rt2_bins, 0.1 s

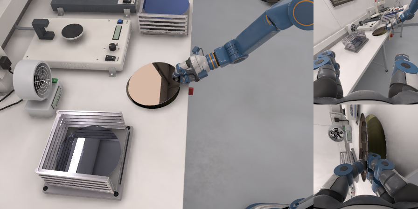R 621 -434 43, 90 24 -36, -35 -9 -93, 0, tips 0 -9 115, 15 8 119, -15 7 119. L 421 184 245, 63 -74 -23, -77 -57 -28, 115, tips 0 72 116, 15 -71 117, -15 -71 117. Camera 588 254 842, 10 -57 -82, -99 -10 -5

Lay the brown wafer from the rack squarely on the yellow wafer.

0 128 128 127 128 128 128 255 128 128 128 128 128 128 128 128 128 128 128 128 128 128 128 0 128 128 128 128 128 128 128 128 128
